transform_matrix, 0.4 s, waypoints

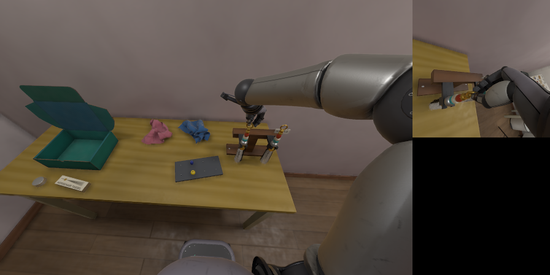R 544 -157 312, 0 1 -100, 67 -74 -1, 2, tips 12 32 104, 18 44 105, 4 50 105, -10 43 102. Base. Camera 128 3 693, 65 3 -76, 5 -100 0
matrix: 0.745 0.667 -0.004 0.544 0.667 -0.745 0.007 -0.157 0.001 -0.008 -1.000 0.312; gripper: 0.002; thumb: 0.012 0.032 0.104; index: 0.018 0.044 0.105; middle: 0.004 0.050 0.105; ring: -0.010 0.043 0.102
base: 0.000 0.000 0.000

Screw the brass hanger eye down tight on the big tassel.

matrix: 0.996 0.090 -0.001 0.544 0.090 -0.996 0.003 -0.155 -0.001 -0.003 -1.000 0.311; gripper: 0.000; thumb: 0.015 0.045 0.098; index: 0.017 0.035 0.101; middle: 0.004 0.045 0.103
